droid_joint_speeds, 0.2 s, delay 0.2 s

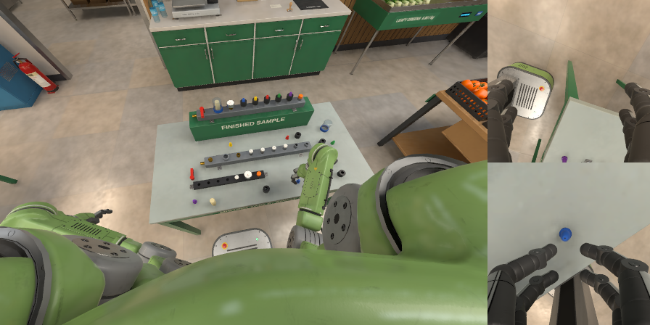R joints 30 -35 51 85 135 127 -128, 336 -344 886, 0 0 -100, -61 -79 0, 26, tips 18 -21 147, 18 21 146, -18 21 146, -18 -21 146. L joints 61 -28 61 81 117 151 -104, 247 491 968, 0 0 -100, 94 33 0, 126, tips 18 74 147, 18 -74 147, -18 -74 147, -18 74 147. Torso joints 811. Base. Head -10 62. Camera 95 -11 1639, 46 -8 -88, -18 -98 0

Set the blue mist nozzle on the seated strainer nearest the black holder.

[-0.02, 0.08, -0.11, -0.04, 0.08, -0.12, 0.10, 0.79, 0.000, 0.000, 0.000, 0.000, 0.000, 0.000, 0.000, 0.000, 0.000, 0.000, 0.000, 0.000, 0.00, 0.00, 0.00, 0.00, 0.00, 0.00, 0.00, 0.00, 0.000, 0.000, 0.000, 0.000, 0.000, 0.000, 0.000, 0.000, 0.000, 0.000, 0.000, 0.000, 0.000, 0.000, 0.000, 0.00, 0.00, 0.00]
